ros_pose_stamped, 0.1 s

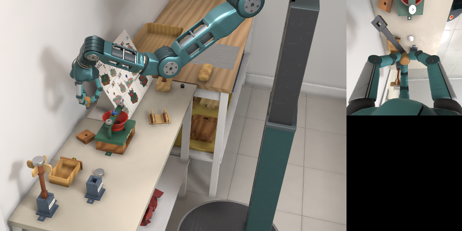R 576 252 319, 0 1 -100, -84 55 0, 17, tips 0 -16 151, 16 9 152, -15 8 151. Base. Camera -31 1494 1229, 18 -79 -58, -97 -25 4
pose: {position: {x: 0.5760, y: 0.2517, z: 0.3193}, orientation: {x: -0.475, y: 0.880, z: 0.003, w: 0.002}}
gripper: {position: 0.0174}
thumb: {thumb_x: 0.0000, thumb_y: -0.0160, thumb_z: 0.1511}
index: {index_x: 0.0157, index_y: 0.0091, index_z: 0.1515}
middle: {middle_x: -0.0145, middle_y: 0.0084, middle_z: 0.1514}
base: {forward: 0.0000, left: 0.0000, turn_left: 0.000}

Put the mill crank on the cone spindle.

pose: {position: {x: 0.5708, y: 0.2273, z: 0.3051}, orientation: {x: -0.397, y: 0.918, z: 0.000, w: -0.002}}
gripper: {position: 0.0378}
thumb: {thumb_x: 0.0010, thumb_y: 0.0190, thumb_z: 0.1271}
index: {index_x: -0.0263, index_y: -0.0169, index_z: 0.1065}
middle: {middle_x: 0.0275, middle_y: -0.0146, middle_z: 0.1104}
